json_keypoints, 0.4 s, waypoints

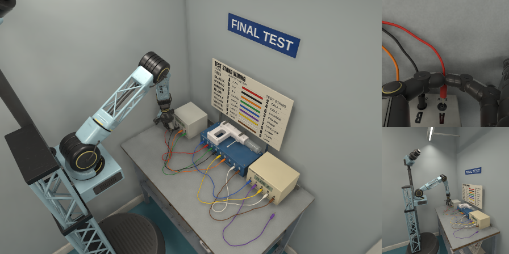R 671 240 30, 1 0 -100, 4 100 0, 0, tips 0 -13 158, 30 107 171, 0 7 161, -30 95 176. Camera -34 -911 1326, 45 56 -69, 76 -65 -4
{"arm": {"points": [668.9, 239.9, 150.1, 670.2, 230.2, 30.0, 671.0, 250.2, 30.1], "thumb": [0.0, -12.8, 158.3], "index": [30.3, 107.0, 170.7], "middle": [0.0, 7.4, 160.6], "ring": [-30.3, 94.9, 176.4]}}

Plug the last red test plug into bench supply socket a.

{"arm": {"points": [678.0, 239.0, 148.1, 679.3, 229.3, 28.1, 680.3, 249.3, 28.2], "thumb": [0.0, -6.3, 154.3], "index": [30.3, 101.3, 173.6], "middle": [0.0, -2.1, 155.1], "ring": [-30.3, 94.7, 176.2]}}
